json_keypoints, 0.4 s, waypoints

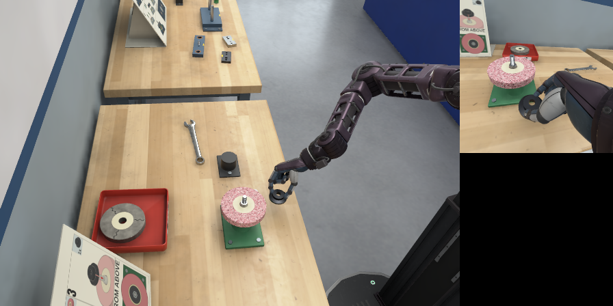R 456 -273 96, 37 40 -84, 73 -69 0, 18, tips 13 18 104, 13 59 105, 5 38 53, -8 35 47, -18 35 43. Base. Camera 861 316 940, -27 -65 -71, -94 34 5
{"arm": {"points": [411.5, -320.8, 196.9, 442.3, -260.4, 96.1, 469.9, -286.5, 96.1], "thumb": [12.7, 17.8, 104.4], "index": [12.7, 59.1, 105.2], "middle": [5.4, 37.6, 53.4], "ring": [-8.2, 35.5, 47.1], "little": [-18.3, 34.7, 43.0]}, "base": [0.0, 0.0, 0.000]}

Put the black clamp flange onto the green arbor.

{"arm": {"points": [443.7, -317.2, 292.0, 480.0, -261.9, 191.3, 496.3, -277.3, 191.2], "thumb": [14.7, 36.2, 99.5], "index": [15.2, 41.3, 100.3], "middle": [5.4, 37.5, 52.4], "ring": [-8.2, 36.5, 47.0], "little": [-17.8, 33.9, 43.6]}, "base": [0.2, 0.1, 0.000]}
